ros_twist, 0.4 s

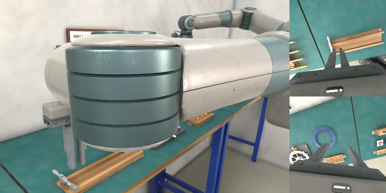R 607 -175 958, 0 0 -100, -36 -93 0, 87. L 432 546 848, 0 -1 -100, -6 -100 1, 16. Base. Camera -37 809 1186, 65 -71 -29, -73 -68 4

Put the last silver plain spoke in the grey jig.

right_twist: {linear: {x: 0.000, y: 0.000, z: 0.000}, angular: {x: 0.00, y: 0.00, z: 0.00}}
right_gripper: {position: 0.087}
left_twist: {linear: {x: -0.003, y: 0.033, z: -0.042}, angular: {x: 0.00, y: 0.00, z: 0.10}}
left_gripper: {position: 0.016}
cmd_vel: {linear: {x: 0.000, y: 0.000}, angular: {z: 0.000}}
